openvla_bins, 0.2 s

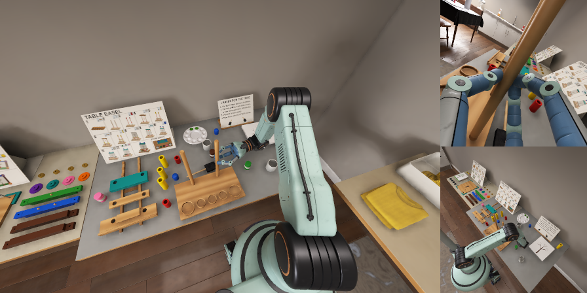R -14 56 704, -89 35 -28, -45 -69 57, 9, tips 0 -24 147, 6 4 146, -5 4 146. Base. Head -17 53. Camera 1562, 0 -61 -79

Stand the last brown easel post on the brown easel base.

129 129 128 128 135 139 0 128 128 128 128 128 128 128 128 128 128 128 128 128 128
